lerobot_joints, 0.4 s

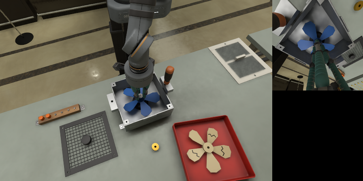R joints -69 94 50 96 -10 39 -135, 482 -20 84, 1 0 -100, 98 18 1, 21. Torso joints 868. Base. Camera 807 -63 687, -50 4 -86, 15 99 -4
{"j1.pos": -69.1, "j2.pos": 93.7, "j3.pos": 50.0, "j4.pos": 96.3, "j5.pos": -9.6, "j6.pos": 38.8, "j7.pos": -135.4, "grip.pos": 17, "t1.pos": 868.3, "forward.pos": 0.0, "left.pos": 0.0, "turn_left.pos": 0.0}

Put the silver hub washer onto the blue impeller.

{"j1.pos": -69.0, "j2.pos": 93.8, "j3.pos": 50.3, "j4.pos": 96.3, "j5.pos": -9.6, "j6.pos": 38.4, "j7.pos": -135.4, "grip.pos": 7, "t1.pos": 868.3, "forward.pos": 0.0, "left.pos": 0.1, "turn_left.pos": 0.0}
